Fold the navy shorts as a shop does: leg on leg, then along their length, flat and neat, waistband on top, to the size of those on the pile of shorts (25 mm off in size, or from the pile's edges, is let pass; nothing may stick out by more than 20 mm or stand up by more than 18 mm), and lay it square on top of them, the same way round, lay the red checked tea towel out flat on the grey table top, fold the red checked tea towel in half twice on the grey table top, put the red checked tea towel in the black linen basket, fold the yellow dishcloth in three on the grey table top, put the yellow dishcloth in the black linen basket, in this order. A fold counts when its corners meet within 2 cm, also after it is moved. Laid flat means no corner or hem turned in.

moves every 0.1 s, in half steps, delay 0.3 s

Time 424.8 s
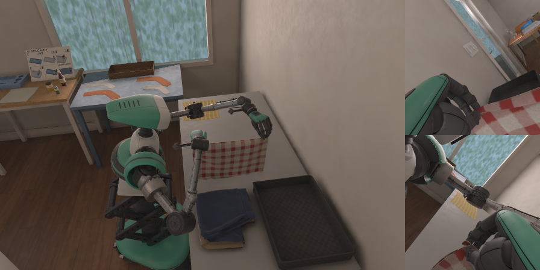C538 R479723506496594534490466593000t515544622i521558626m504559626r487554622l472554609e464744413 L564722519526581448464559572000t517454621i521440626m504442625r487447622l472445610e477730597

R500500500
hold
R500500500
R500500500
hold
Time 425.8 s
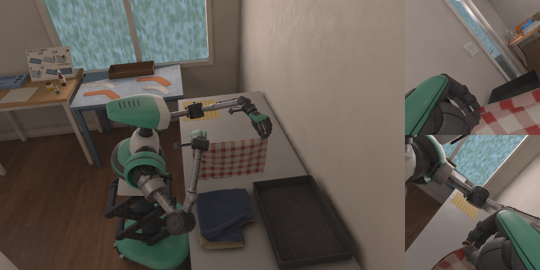C538 R479723506496594534490466593000t515544622i521558626m504559626r487553622l472554609e464744413 L564722519526581447464559572000t517454621i521440626m504442625r487447622l472445610e476730598

hold
hold
hold
hold
hold
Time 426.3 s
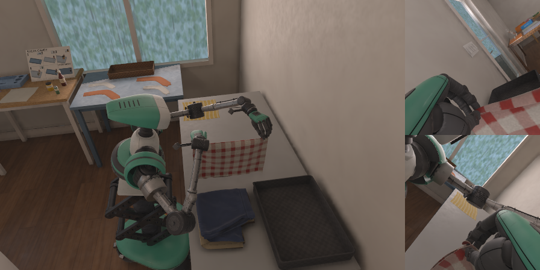C538 R479723506496594534490466593000t515544622i521558626m504559626r487553622l472554609e464744413 L564722519526581447464559572000t517454621i521440626m504442625r487447622l472445610e476730598

hold
hold
hold
hold
hold
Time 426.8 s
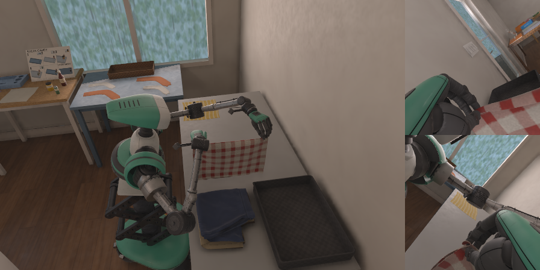C538 R479723506496594534490466593000t515544622i521558626m504559626r487553622l472554609e464744413 L564722519526581447464559572000t517454621i521440626m504442625r487447622l472445610e476730598

hold
hold
hold
hold
hold
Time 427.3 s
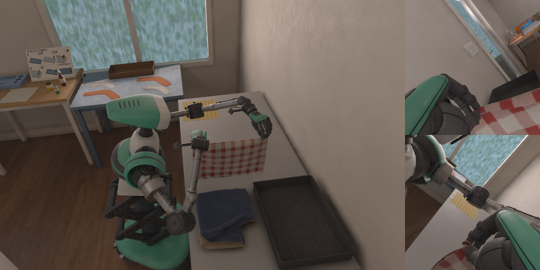C538 R479723506496594534490466593000t515544622i521558626m504559626r487553622l472554609e464744413 L564722519526581447464559572000t517454621i521440626m504442625r487447622l472445610e476730598

hold
hold
hold
hold
R497510508496498499500 L499508504503502502500
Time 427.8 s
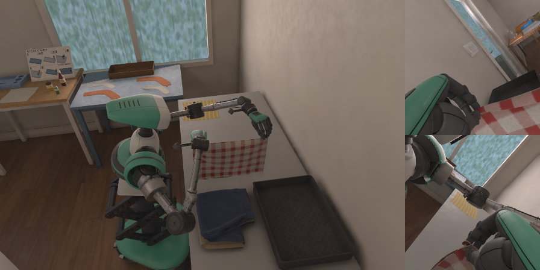C538 R479723506496594534490466593000t515544622i521558626m504559626r487553622l472554609e464744413 L564722519526581447464559572000t517454621i521440626m504442625r487447622l472445610e476730598

R496522517491498499500 L499520512508504506500
R496532527487498498500 L498532523511504505500
R495538535487498498500 L497538532514506505500
R494542543487500498500 L497542539514506505500
R494540543488500499500 L496540541511506505500m501507497
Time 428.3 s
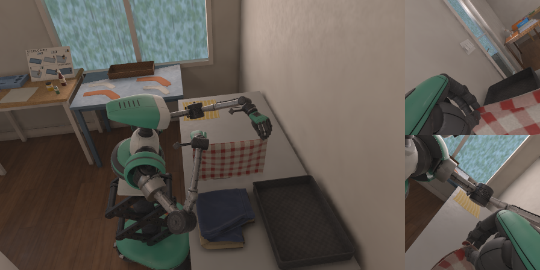C538 R479726508496595530489470595000t515544622i521558626m504559626r487553622l472554609e465744414 L563725521523584450464555575000t517454621i521440626m504442625r487447622l472445610e476730597

R494540543491500499500 L496540541509504504500
R494540543494500498500 L496538541509504504500e494506523
R494540543496500499500 L496540541509504504500
R494540543496500499500 L496538541509504504500m500507497
R494540543496500499500t504522490 L494540540511504505500
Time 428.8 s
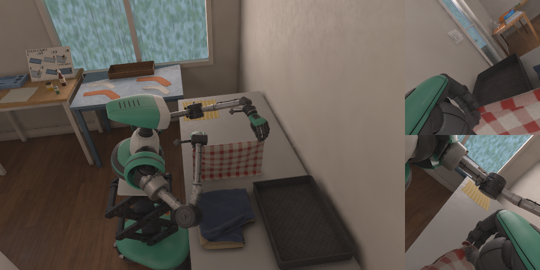C538 R478738520498598519487481597000t515544622i521558626m504559626r487553622l472554609e473746422 L562737532517590459466545583000t517454621i521440626m504442625r487447622l472445610e475732602

R493540541496500499500 L496538541510502502500
R493538541496500499500m501490496 L496538541510502502500
R494538543496500499500 L496538541509504504500
R496538544497500498500l500499500 L496538541511504505500
R494540543497500498500m500490495 L494538543511504505500
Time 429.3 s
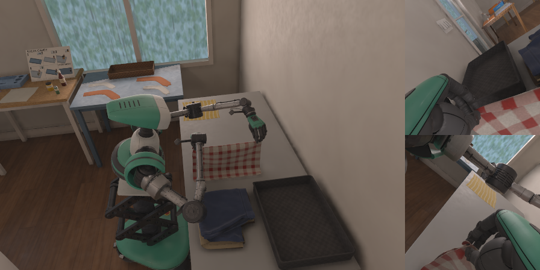C538 R476748530498599515487485598000t515544622i521558626m504559626r487553622l472554609e477748429 L561747542513593466466537587000t517454621i521440626m504442625r487447622l472445610e474735606

R494538543496502499500 L494538543512504504500
R493538544 L494538543512502504500
R495536545e512508531 L496536544512502504500
R495536545 L496536544512502504500
R493536544 L494534543514502505500
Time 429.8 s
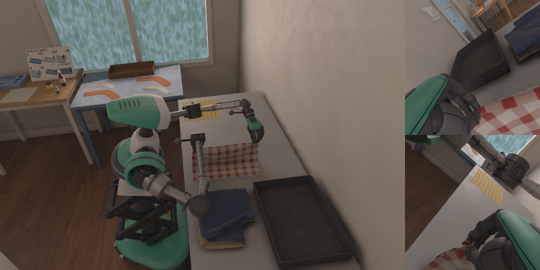C538 R474760543498599510488489599000t515544622i521558626m504559626r487553622l472553609e483752440 L559758555508597476468526591000t517454621i521440626m504442625r487447622l472445610e472737609

R493536544 L494536543514502505500e497496508
R495536545 L494534543514502505500e500494507
R496536544 L494534543514504505500
R494536543503500500500 L494536543514504505500
R494536543506500499500 L496536541517504504500
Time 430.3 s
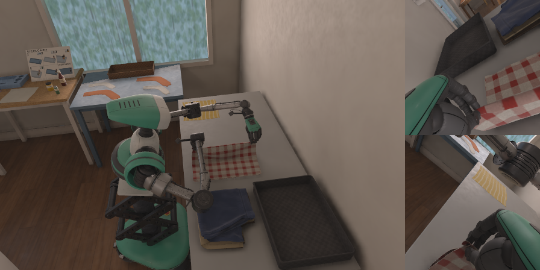C538 R473769553498599510488489599000t515544622i521558626m504559626r487552621l472553609e485755447 L558768566504599486469515594000t517455621i521440626m504442625r487447622l472445610e471738611

R494538543507500500500 L496538541517504504500
R497538539509500501500 L495536538517504504500
R495532531507500500500 L497530532515502503500
R497522522506500499500 L498522523510502502500t501482491
R496510512 L499510512506502502500
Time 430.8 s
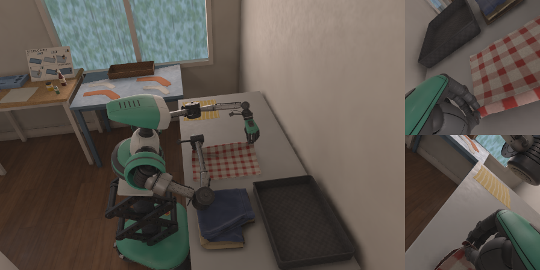C538 R472780566498599515488485598000t515544622i521558626m504559626r487552621l472553609e485762456 L556779578499600501473499596000t517455621i521440626m504442625r487447622l472445610e471738611

hold
hold
hold
hold
R500502503498500499500 L499504502
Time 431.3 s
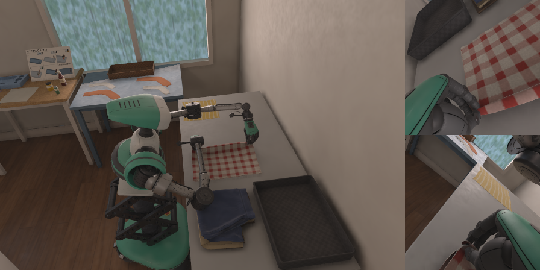C538 R471783569498599517488483598000t515544622i521558626m504559626r487552621l472553609e484764458 L556782582498600506474493596000t517455621i521440626m504442625r487447622l472445610e472738610

R500508507496500499500 L499508504
R498512510490500500500 L499512509503500500500
R496514512487500498500 L498514510
R498516513485500497500 L498516510
R499518512484500498500 L497518508503500500500
R499518509488500499500 L498518506
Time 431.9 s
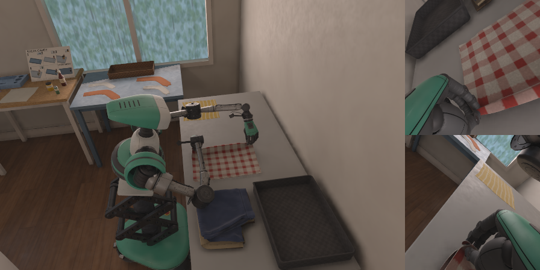C538 R471785571498599512487488598000t515544622i521558626m504559626r487552621l472553609e485764461 L556784583498600508474492596000t517455621i521440626m504442625r487447622l472445610e472739611

R497518508491500499500 L498518506
R498516506493500500500 L499514504
R499510504496500499500 L499510504
R499506502
R500502500498500499500
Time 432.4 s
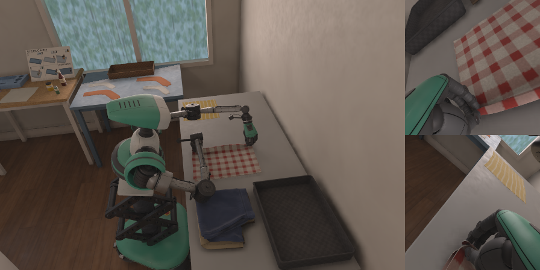C538 R470790573500600500487500599000t515544622i521558626m504559626r487552621l472553609e486762469 L555789585498600509474491596000t517455621i521440626m504442625r487447622l472445610e471741612

hold
hold
R499500502
R498498506t503518491i499485494m500492496r500501500l500502501 L499498504t500486494i499515495m501505498r500498500l500498500
R496496509t502507497i499491497m500495498r500503500l500504501 L499494509t499497499i499509497m500502499r500496500l500496500
R498486510499502502500t500489501i500504499m500504499r501507500l500511500 L498484510496498499500t498514503i500496499m500493500r500487500l500492500
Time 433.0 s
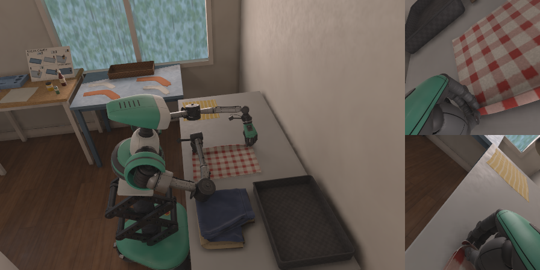C538 R471791573500600499487501599000t515544622i521558626m504559626r487552621l472553609e486762469 L555790585498600509474491596000t517455621i521440626m504442625r487447622l472445610e471742612

R499474509497504500500t500490502i500501499m500501499r500507500l500505499 L499476509493496500500t498512503i500499499m500497500r500493500
R498468506497506500500t500484503i500508500m500507500r500508500l499509500 L498472506491494499500t498518503i500492501m500492501r500492500l501493500
R500468503497508500500t500484501i500512500m500510500r500509500l499512500 L495470504492492497500t499515502i500489501m500490501r500491500l501491500
R503468500500508500500t500485500i500514500m500513500r500513500l501515500 L496470502494490498500t500514500i500487500m500487500r501491500l500490500e486490527
R502470497500510500500i500510500m500510500r500513500l501511500 L496470502497488500500r500490500l500490500
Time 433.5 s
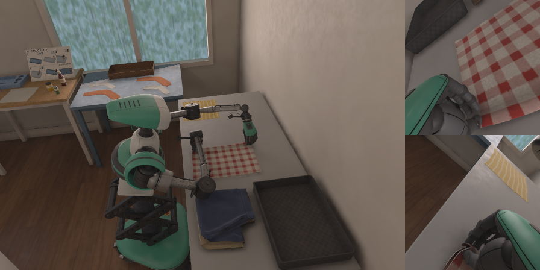C538 R470788576500600498489502599011t515535623i521560625m504561625r488559621l472561609e487760473 L555786587498600506472494596012t515466624i521438625m504438625r487437622l472437610e470741614

R506470492501510498500 L493472503498488499500m500496500l500492500
R507470490503510500500 L492474501498488499500
R508472489502510501500r500501500 L490476503498488499500
R509474487502510501500 L490476500498488499500
R510476483501510498500e504484483 L488478499498488499500
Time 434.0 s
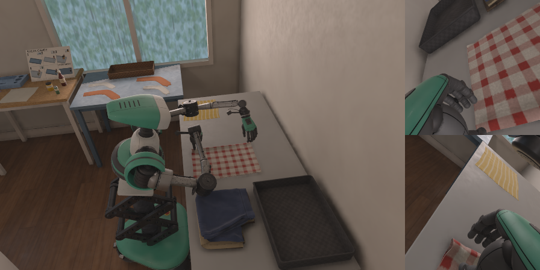C538 R471780575500600497497503600042t515519624i521575625m504575625r487575621l472577609e489757474 L554779588499600502464498593041t515481624i521425625m504425625r487425622l473424610e467739620

R511478481501510498500 L488478499497488500500
R513478482500510500500 L487480501497490500500
R511480481502508501500 L488482499498490499500
R509484484502506501500 L492486501500492500500
R506488487500504500500 L493490500500494500500
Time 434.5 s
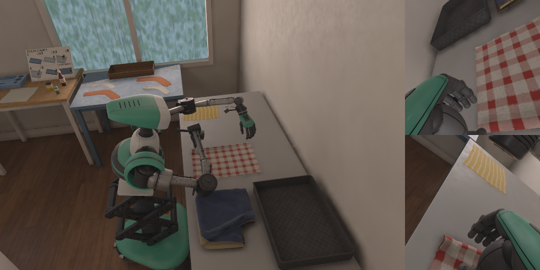C538 R474774571500600499506501600043t515518624i521575625m504576625r487576621l472578609e490754470 L551773588500600500453500588042t515482624i521425625m504425625r487424622l473422610e462738626

hold
R501498498
hold
hold
R505498486500508500500t500497500i500503500m500503500r500503500l500503500 L493496503500494500500t500503500i500497500m500497500r500497500l500497500
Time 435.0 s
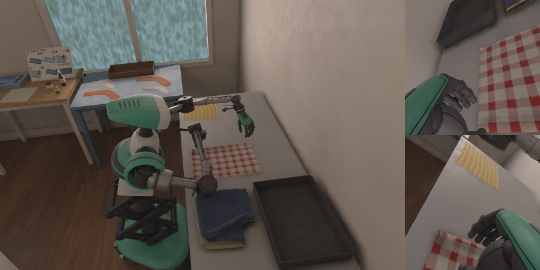C538 R476770568500600500511500599043t515518624i521575625m504576625r487576621l472578609e490753467 L549770588500600500448500585042t515482624i521425625m504425625r487424622l473422610e460738629

R512496469500516500500 L485496507500488500500
R520494451500524500500 L478496511500482500500
R525494440500528500500 L469496512500478500500
R529496438500532500500 L468494511500474500500
R532496441500532500500 L467496509500474500500
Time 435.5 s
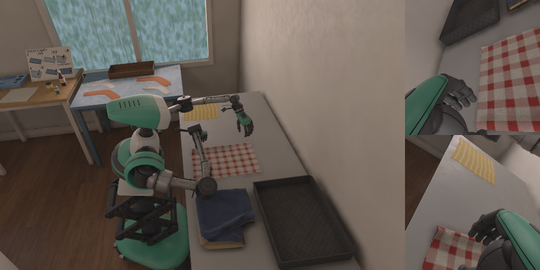C538 R479769562500600500522500598048t515515624i521578625m504578625r487579621l472580610e489753461 L547770589500600500441500581047t515484624i521422625m504422625r487421622l473419610e456738633

R533496443500532500500 L467496506499474502500
R535498447500532500500t500498500i500502500m500502500r500502500l501502500 L466498503499474502500t500502501i500498501m500498500r500498500l500498500
R536500452500534500500 L467500501500474500500
R537500455498534499500 L467500499500474500500t500502500i500499500
R537500458498532499500 L465500495498474499500
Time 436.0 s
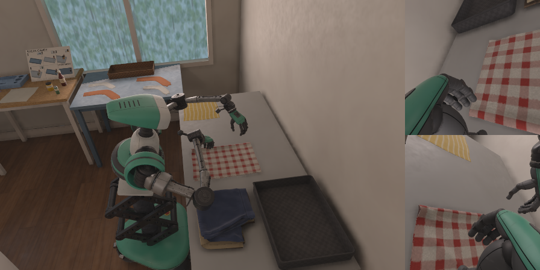C538 R488769546500600501550499587049t514515624i521579625m504579625r487579621l472581610e486753446 L538769591500600500424500565049t515485624i521421625m504421625r487421622l473419610e446738641

R542500458500532500500 L464502492498472499500e466488520
R545502461500532500500e490490473 L464502492500472500500
R547504462500532500500 L464502492500472500500
R546506466500532500500 L465504490500472500500
R547508472500534500500t501499500i500501500m500501500r500501500l500501500 L464508489498472499500t500501500i500499500m500499500r500499500l500499500
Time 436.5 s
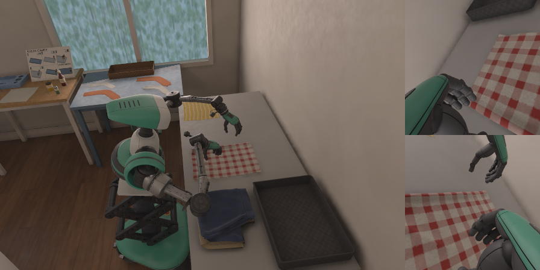C538 R499769535500600501574500568052t514513624i521580625m504580625r487581621l473583610e482752438 L529769590501600499410501543052t515487624i521420625m504420625r487419622l473417610e437736646

R549508479498534499500 L464508489498472499500
R550512484497532500500 L464514485500472500500i500499500
R551530490499530502500 L466528479500472500500
R551548494500528500500 L468542475500474500500
R541548497500522500500 L476542478500478500500
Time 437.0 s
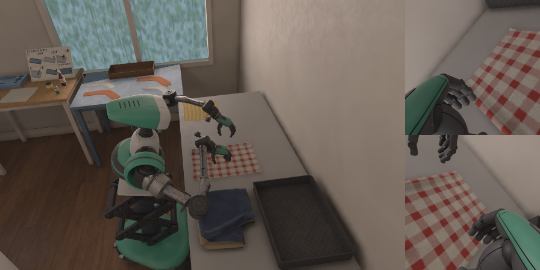C538 R512772528500600500591500542053t515513624i521581625m504581625r487581621l473584609e482751437 L519771587502600499402502519053t515488624i521419625m504419625r487419622l472416610e431736649

R527536500500516500500 L483532483500484500500
R512520501 L490516490
L497504498
R500500500
hold
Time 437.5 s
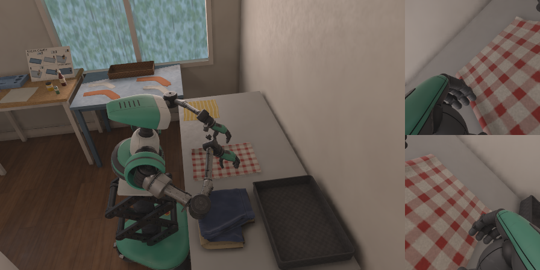C538 R521781527499600500597501526054t515513624i521581625m504581625r487582621l473584609e482755439 L514780582502600500400502502053t515488624i521419625m504419625r487419622l472416610e432738648

L500500500
R497506500 L498506499
R496512499500502500500 L498512499502498501500
R494520498 L498520499
R492526497500502500500 L500526497499496502500
R492530497500502500500e495506494 L500530497
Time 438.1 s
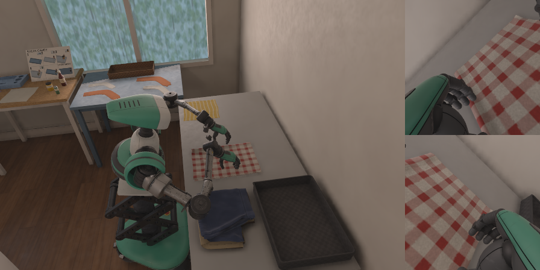C538 R521783527499600500597501526054t515513624i521581625m504581625r487582621l473584609e482755440 L514781582502600500400502501053t515488624i521419625m504419625r487418622l472416610e432739648

R492528497500502500500e495504494 L498530499500496500500
R494522498500502500500 L498524499
R494516498 L497516498
R498510499500502500500 L498508499
hold
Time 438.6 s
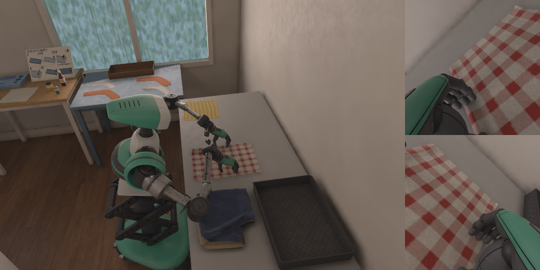C538 R519790527499600500597501524054t515513624i521581625m504581625r487582621l473584609e480758438 L514789582501600500400501498053t515488624i521419625m504419625r487418622l472416610e433741647

R500500500
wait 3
R498500499 L500500500
R498504499 L500504500
R500506500 L500506500
R500508500 L500508500
R500508500 L500508500
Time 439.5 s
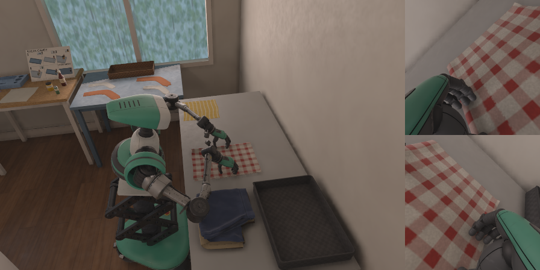C538 R518792526499600500597501523054t515513624i521581625m504581625r487582621l473584609e479759438 L514790581501600500400501498053t515488624i521419625m504419625r487418622l472416610e433742647

R500508500 L500508500
R500508500m501500500 Lm500499500
L499508502
Rt500499501m501500501
Lt501500501
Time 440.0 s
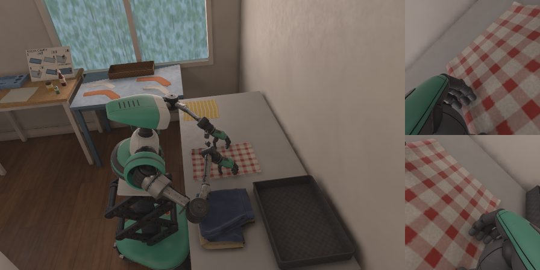C538 R518793526500600500597500523054t515513624i521581625m504581625r487582621l473584609e479759438 L513791581502600500400502498054t514488624i521419625m504419625r487418622l472416610e433742647

hold
hold
Rt499499500m500501501
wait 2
L500508500t502501500
L500508500502500501500
R500506500 L500508500500500503500
L500506500
hold
L499508502
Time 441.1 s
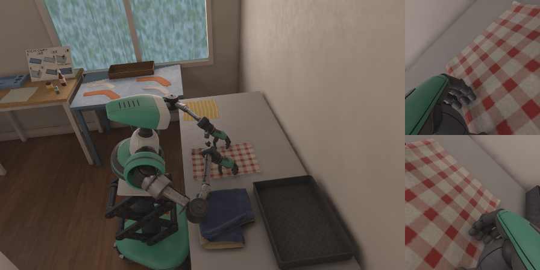C538 R518793526500600500597500523053t515513625i521581625m504581625r487582621l473584609e479759438 L513791581500600500400500498054t515487625i521419625m504419625r487418622l472416610e434742647

Rt499499500m500502501
hold
Rm500502500
Rt499498499 Lt501500499
hold
Rt500503500i500498500m500499500r500496500l500496500 Lt500496500i500502500m500501500r500504500l500504500
R500508500t501512499i500494500m500497500r500494500l500494500 Lt500487499i500507500m500503500r500506500l500506500
Rt501520498i499490500m500495500 Lt501478497i500512499m500506499
Rt501521497i499490499m500493500r500496500l500496500 Lt501479496i500512498m500507499r500504500l500504500
Rt501519496i500489498m500492499r500495500l500496500 L500508500t501484496i500512498m500508499r500506500l500506500
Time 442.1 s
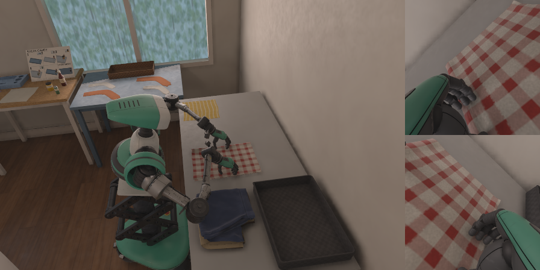C538 R518793526500600500597500523053t515513624i521580625m504581625r487580621l473581610e479759438 L514791581501600500400501498052t516486624i521419625m504419625r487420622l472419610e434742647

Rt501508499i500493499m500492500r500493500l500493500 L500508500t500496500i500507500r500507500l500507500
Rt500501500i500497500m500495500r500495500l500495500 Lt499501501i500503500r500505500
Rt499492502i500503501m500500501r500499500l500499500 L497508500t499508503i500498501m500499501r501500500l500500499
R500506500t499488503i500505501m500501501r500502500l500502500 Lt499511503i500496501m500499501r500498500
R500508500t499487503m500501502 Lt499512503i500495502l500497500
